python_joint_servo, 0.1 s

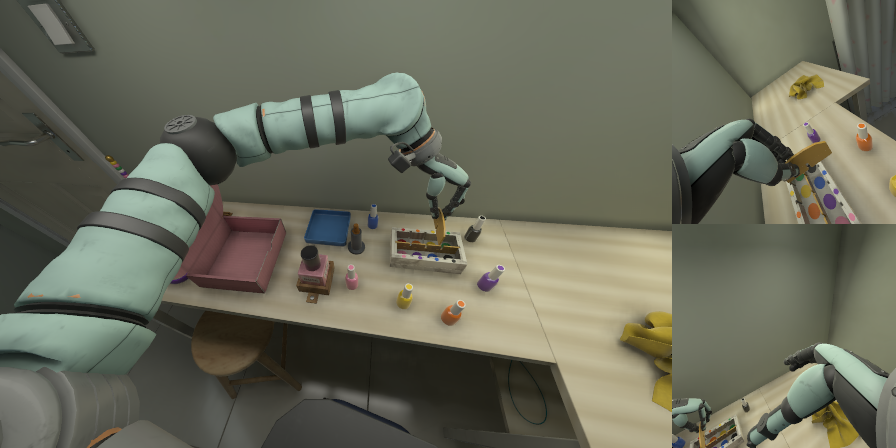R joints 44 105 37 137 -116 114 -92, 359 -244 401, 50 56 -67, 72 -69 -4, 81, tips 13 -10 103, 18 89 104, 3 90 105. L joints 103 43 -73 84 135 -69 6, 523 -38 159, -21 -5 -98, -25 97 1, 0, tips 13 -32 105, 19 -43 106, 4 -45 105. Torso joints 162. Base. Head 19 36. Camera 196 28 472, 60 27 -75, 32 -94 -8
right.servo_j([0.770, 1.832, 0.653, 2.396, -2.025, 1.989, -1.598])
right.gripper.move(0.081)
right.move_thumb(0.013, -0.010, 0.103)
right.move_index(0.018, 0.089, 0.104)
right.move_middle(0.003, 0.090, 0.105)
left.servo_j([1.798, 0.744, -1.277, 1.472, 2.353, -1.198, 0.100])
left.gripper.move(0.000)
left.move_thumb(0.013, -0.032, 0.105)
left.move_index(0.019, -0.043, 0.106)
left.move_middle(0.004, -0.045, 0.105)
torso.move(0.162)
base.move(0.000, 0.000, 0.000)
head.move(0.340, 0.630)

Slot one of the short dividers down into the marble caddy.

right.servo_j([0.771, 1.831, 0.653, 2.397, -2.023, 1.989, -1.598])
left.servo_j([1.749, 0.576, -1.255, 1.232, 2.367, -1.253, -0.067])
left.move_thumb(0.015, -0.040, 0.102)
left.move_index(0.017, -0.039, 0.104)
left.move_middle(0.004, -0.042, 0.104)
head.move(0.338, 0.628)
